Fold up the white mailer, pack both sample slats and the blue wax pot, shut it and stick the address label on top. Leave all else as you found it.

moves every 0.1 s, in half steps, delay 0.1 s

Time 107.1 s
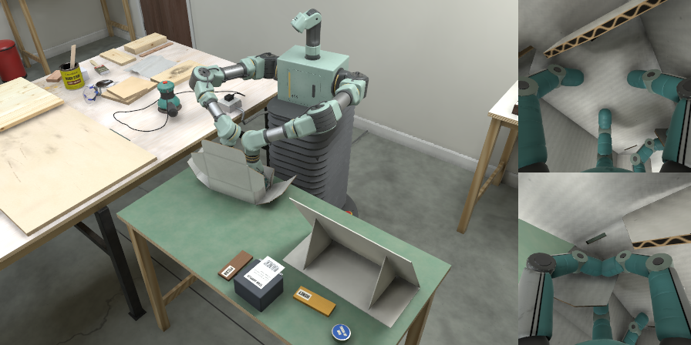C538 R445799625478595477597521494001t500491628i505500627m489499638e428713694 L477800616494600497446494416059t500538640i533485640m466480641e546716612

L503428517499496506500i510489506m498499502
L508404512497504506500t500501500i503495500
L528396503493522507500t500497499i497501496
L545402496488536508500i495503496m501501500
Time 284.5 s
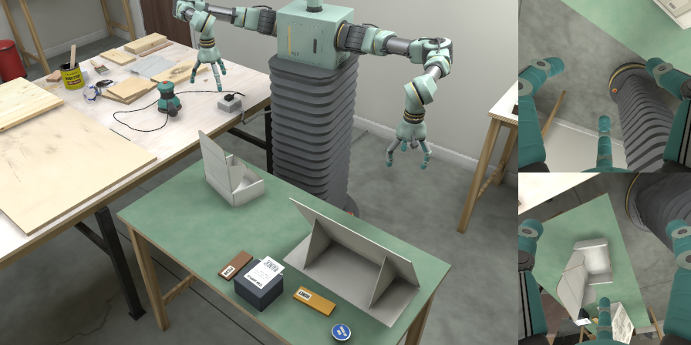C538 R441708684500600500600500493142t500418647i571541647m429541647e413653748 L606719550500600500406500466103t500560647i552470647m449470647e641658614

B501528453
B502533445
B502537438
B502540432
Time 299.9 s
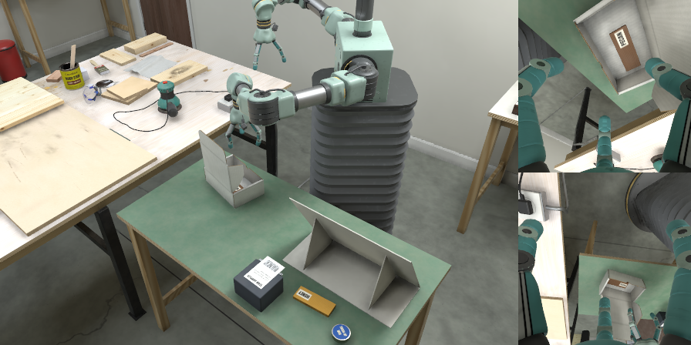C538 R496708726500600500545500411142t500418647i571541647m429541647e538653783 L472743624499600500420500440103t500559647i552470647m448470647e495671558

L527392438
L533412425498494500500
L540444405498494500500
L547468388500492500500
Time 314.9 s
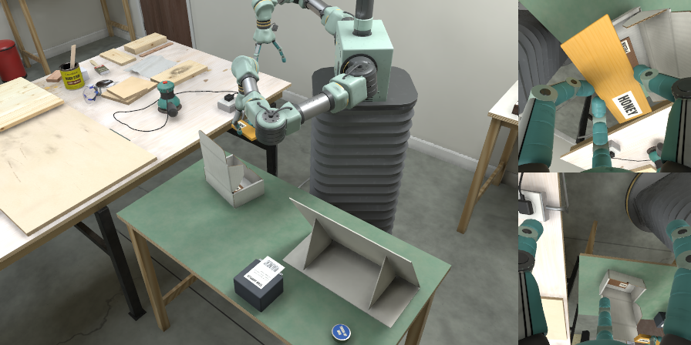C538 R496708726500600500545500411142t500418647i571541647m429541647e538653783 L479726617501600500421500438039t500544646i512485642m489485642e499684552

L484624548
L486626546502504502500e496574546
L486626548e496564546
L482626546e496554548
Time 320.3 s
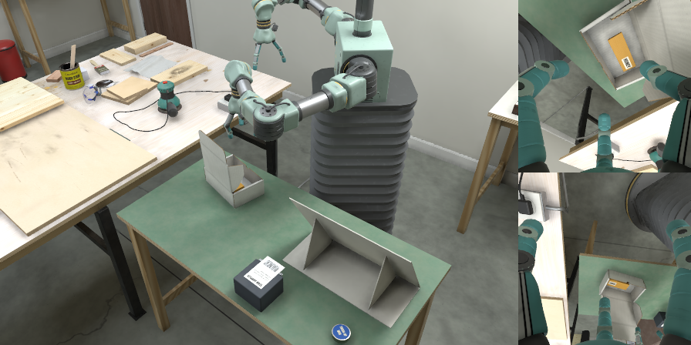C538 R496708726500600500545500411142t500418647i571541647m429541647e538653783 L473727616500600500420500441091t500553646i546473646m454473646e498680552

L533466388
L538486375500498500500
L538496371500496500500
L539498369
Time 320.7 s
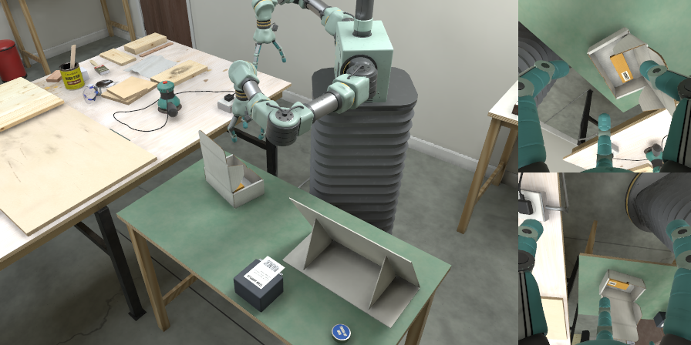C538 R496708726500600500545500411142t500418647i571541647m429541647e538653783 L478721597499600500420500440091t500553646i546473646m454473646e509676538

L539498369498496498500
L539498369
L538498371
L538498371500498500500
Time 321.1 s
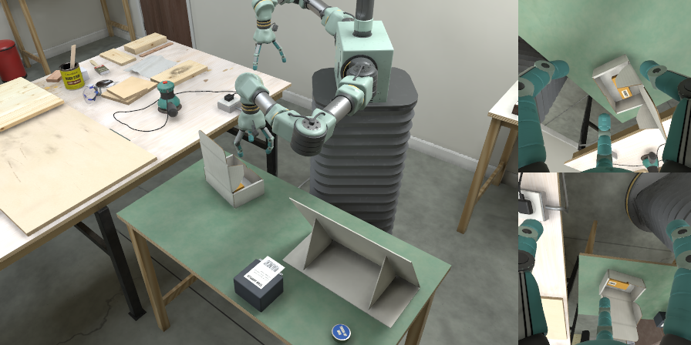C538 R496708726500600500545500411142t500418647i571541647m429541647e538653783 L484721574500600500422500438091t500553646i546473646m454473646e526675522

L538498371500496500500
L539498369
L538498371
L538498371498496500500
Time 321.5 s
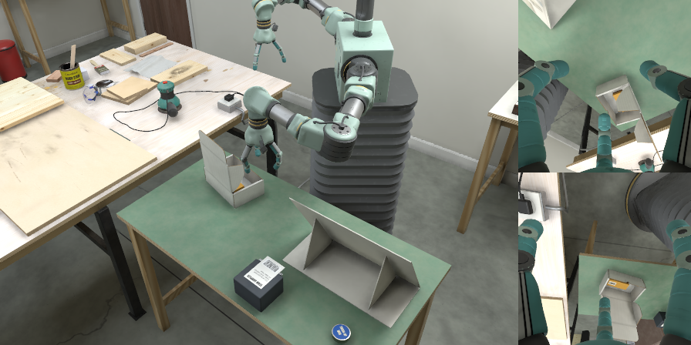C538 R496708726500600500545500411142t500418647i571541647m429541647e538653783 L490721552500600501423501437091t500553646i546473646m454473646e545674513

L538498371
L538498371
L540498371500498500500
L540498371500496502500
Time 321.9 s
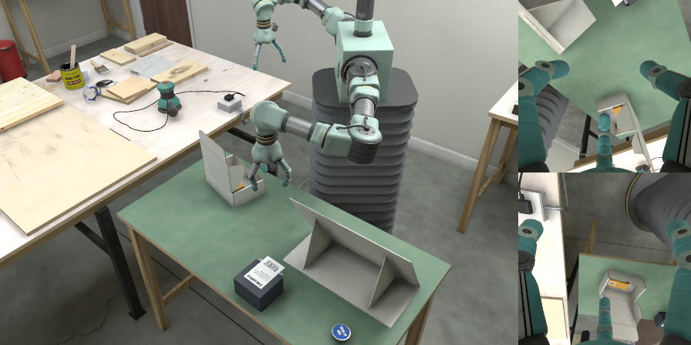C538 R496708726500600500545500411142t500418647i571541647m429541647e538653783 L495721533500600500424500435091t500553646i546473646m454473646e561673508

L540498371
L538500373
L537504377498498500500
L533526392
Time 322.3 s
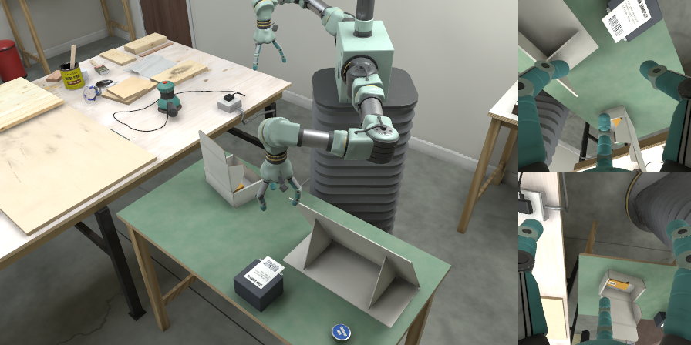C538 R496708726500600500545500411142t500418647i571541647m429541647e538653783 L502721508500600501425500434091t500553646i546473646m454473646e572672507

L528550407498496500500
L523582427
L520602441
L517616450
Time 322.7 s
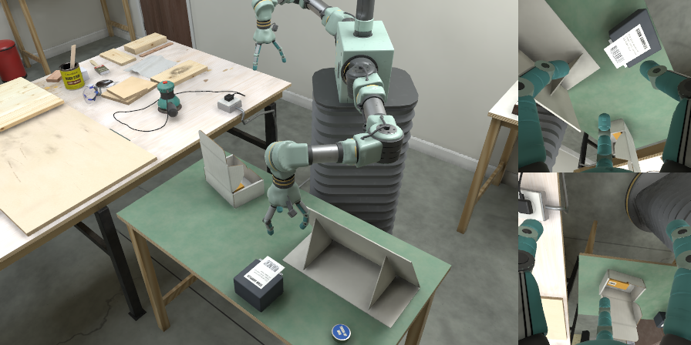C538 R496708726500600500545500411142t500418647i571541647m429541647e538653783 L506729493500600501426501433091t500553646i546473646m454473646e575672507

L516620454
L516622456
L516622454
L516622454500498502500
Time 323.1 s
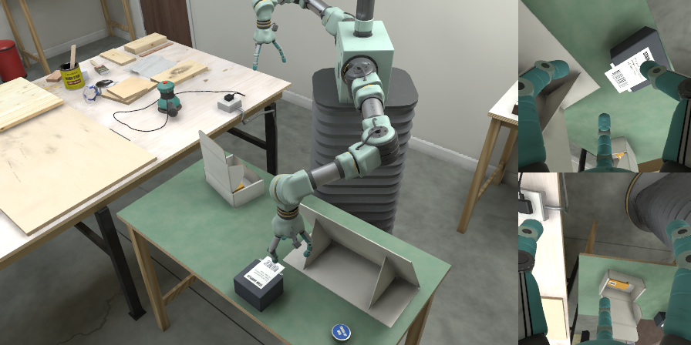C538 R496708726500600500545500411142t500418647i571541647m429541647e538653783 L509752483500600501426501433091t500553646i546473646m454473646e573674507

L516614456
L511580469498498502500
hold
hold
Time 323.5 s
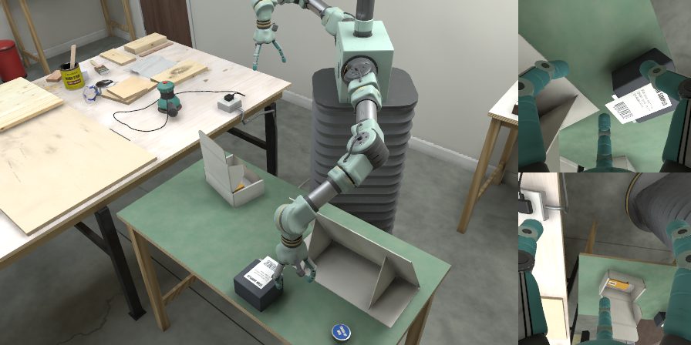C538 R496708726500600500545500411142t500418647i571541647m429541647e538653783 L511770476500600501427501432091t500553646i546473646m454473646e565678508

L504496501
hold
hold
B497502500
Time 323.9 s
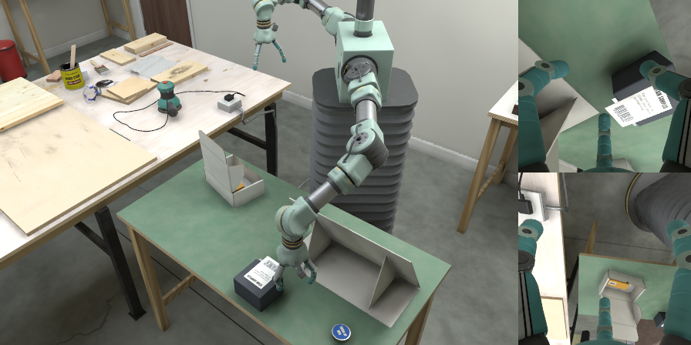C538 R496708726500600500545500411142t500418647i571541647m429541647e538653783 L511771476500600500427500432091t500553646i546473646m454473646e565678508

B489508500
B477517500
B465526500
B457533500
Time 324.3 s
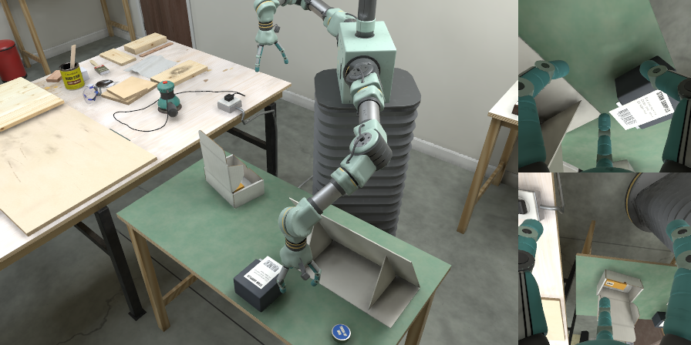C538 R500709723501600499545499411142t500418647i571541647m429541647e542653779 L515770473500600499427500432091t500553646i546473646m454473646e569678504

B452537500
B451537499
B453535499
B460530500
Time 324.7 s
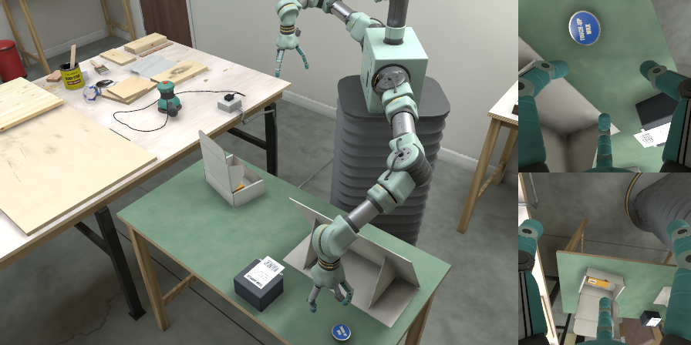C538 R522707704500600500545500410142t500418647i571541647m429541647e560653764 L536771455499600500427500432091t500553646i546473646m454473646e587678489

B470522500
B482513500
hold
hold
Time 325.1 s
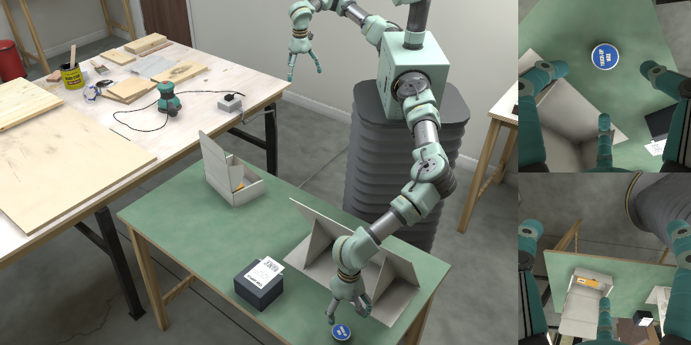C538 R532708696500600500545500410142t500418647i571541647m429541647e573653754 L546771446499600500427500432091t500553646i546473646m454473646e599678479

hold
hold
hold
hold
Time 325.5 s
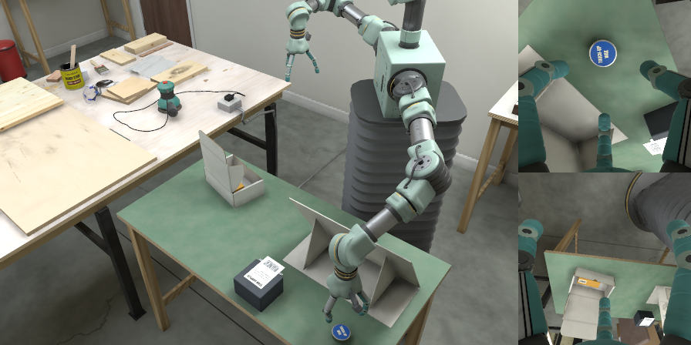C538 R530709697501600500544499410142t500418647i571541647m429541647e572653753 L544771448500600500426500432091t500553646i546473646m454473646e599678478

hold
hold
hold
hold
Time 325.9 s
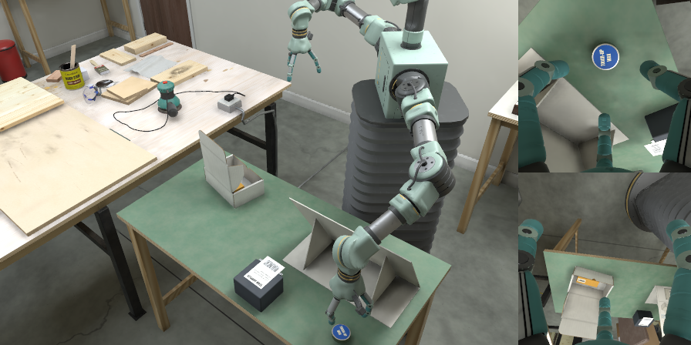C538 R531708696500600500545500411142t500418647i571541647m429541647e572653753 L546771446500600500427500432091t500553646i546473646m454473646e599678478

hold
hold
L504540499
L505582497
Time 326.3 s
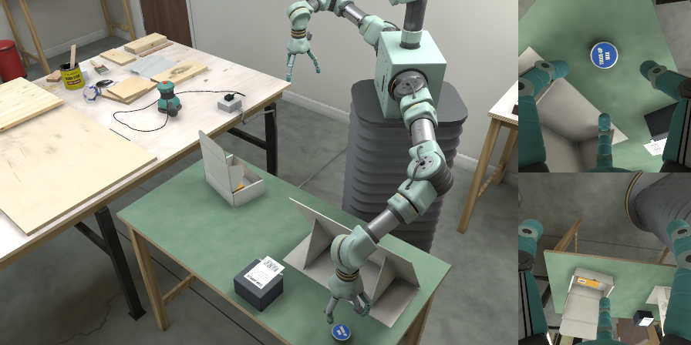C538 R531708696500600500545500410142t500418647i571541647m429541647e572653753 L545771447500600500427500432091t500553646i546473646m454473646e599678478

L504614499
L502616498t500499500i499500500m501501500
L502600498t500494500i493504500m507505500
L504580501t500496500i497502500m504502500
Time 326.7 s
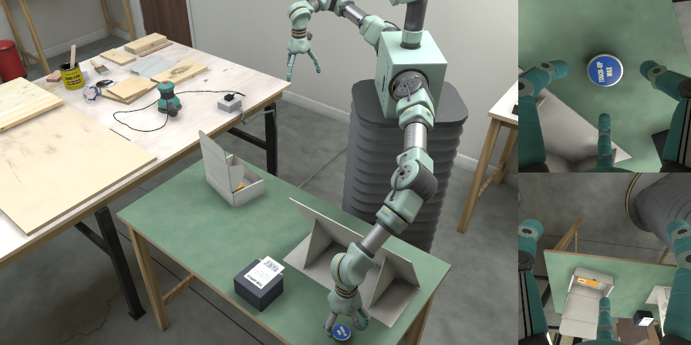C538 R531708696500600500545500411142t500418647i571541647m429541647e572653753 L545789446500600500427500432090t500553646i546473646m454473646e590686481

L504554501t500489500i490506500m510506500
L504532503t500488500i489506500m511506500
L502514502t500488500
Lt500488500i490506500m510506500
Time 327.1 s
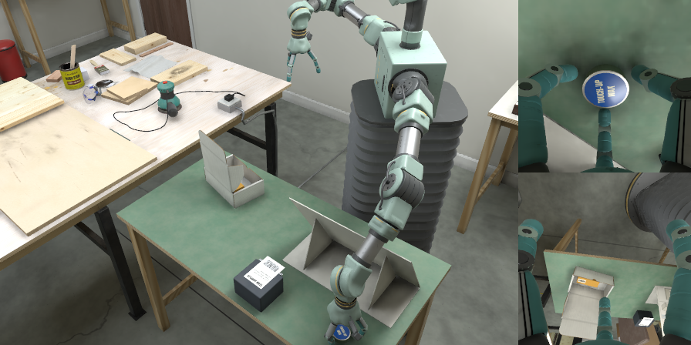C538 R531708696500600500545500411142t500418647i571541647m429541647e572653753 L545799446500600500427500432071t500543647i538478646m463478646e585695484

Lt500488500i490506500m510506500
Lt500489500i490506500m509506500
Lt500494497i491505497m508505497
Lt500482492i476514489m523514489
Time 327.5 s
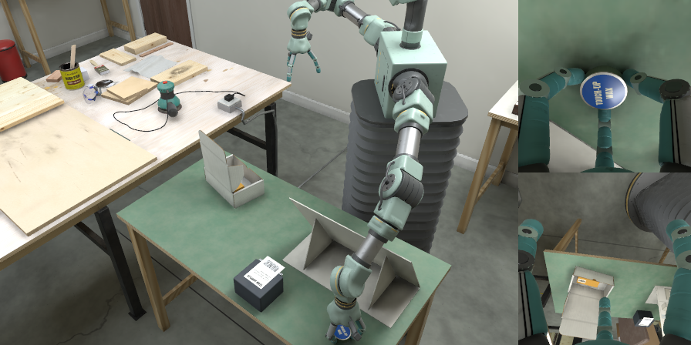C538 R531708696500600500545500411142t500418647i571541647m429541647e572653753 L545799446500600500427500432051t500532647i530482647m471483647e584695484

Lt500471485i464521477m536521477
Lt500469485i463521477m537521477
hold
hold
Lt500471486
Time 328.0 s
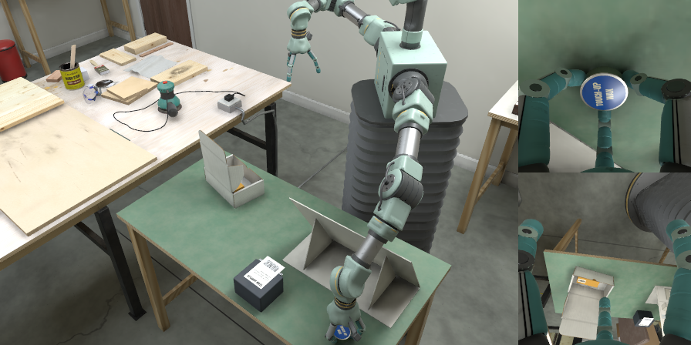C538 R531708696500600500545500410142t500418647i571541647m429541647e572653753 L545800446500600500426500432048t500531646i528483646m472484646e584695484

L502494500i465522478
L502484500
L502468500
L504438503
L504412503
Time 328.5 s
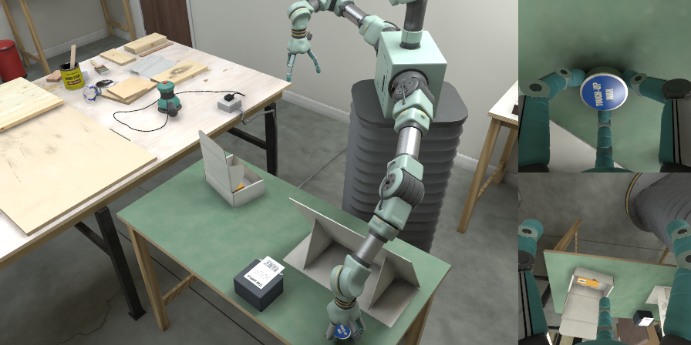C538 R531708696500600500545500410142t500418647i571541647m429541647e572653753 L545799446500600500427500432048t500531646i528483646m472484646e585694484

L504390503
L504386503
L502416502
L502454502
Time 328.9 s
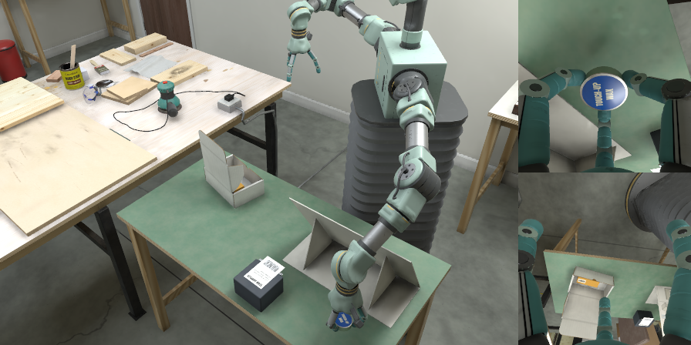C538 R531708696500600500545500410142t500418647i571541647m429541647e572653753 L545782446500600500426499432048t500531646i528483646m472484646e593683480

L502484502
hold
hold
hold
